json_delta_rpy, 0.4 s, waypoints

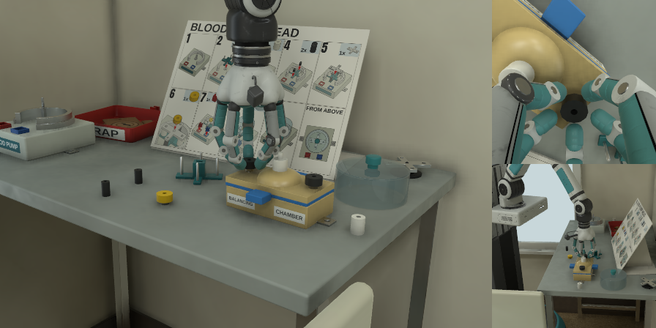R 541 -110 77, 0 0 -100, -2 100 0, 34, tips 0 -25 147, 24 -8 147, 15 20 147, -14 20 147, -24 -8 147. Base. Camera 2 -778 337, 59 75 -30, 79 -62 2

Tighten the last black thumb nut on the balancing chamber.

{"arm": {"position": {"x": -0.2, "y": -0.4, "z": -0.5}, "rotation": {"roll": -0.1, "pitch": 0.2, "yaw": 48.2}, "thumb": {"thumb_x": 0.0, "thumb_y": -0.4, "thumb_z": 0.1}, "index": {"index_x": 0.0, "index_y": 0.1, "index_z": 0.2}, "middle": {"middle_x": 0.1, "middle_y": 0.9, "middle_z": -0.7}, "ring": {"ring_x": -0.9, "ring_y": 0.1, "ring_z": -0.2}, "little": {"little_x": -0.2, "little_y": -0.1, "little_z": 0.2}}}
